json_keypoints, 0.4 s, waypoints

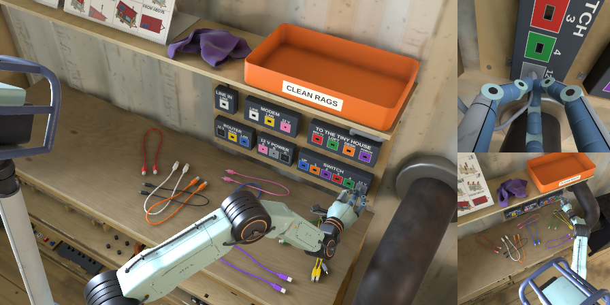R 712 -367 144, 99 -10 -3, 0 -29 96, 0, tips 0 -8 146, 4 3 145, -9 6 147. Base. Camera -346 -514 1298, 61 37 -70, 51 -86 0
{"arm": {"points": [592.2, -354.4, 147.2, 711.5, -363.8, 134.0, 711.5, -369.6, 153.3], "thumb": [0.0, -8.3, 146.4], "index": [4.0, 2.7, 145.3], "middle": [-9.1, 6.2, 147.3]}, "base": [0.0, 0.0, 0.000]}

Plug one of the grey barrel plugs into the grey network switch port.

{"arm": {"points": [605.7, -354.4, 146.3, 725.0, -362.6, 128.2, 724.9, -371.4, 157.5], "thumb": [0.0, 8.7, 137.2], "index": [-14.1, -8.4, 131.9], "middle": [13.0, -7.8, 132.1]}, "base": [-0.1, 0.0, 0.000]}
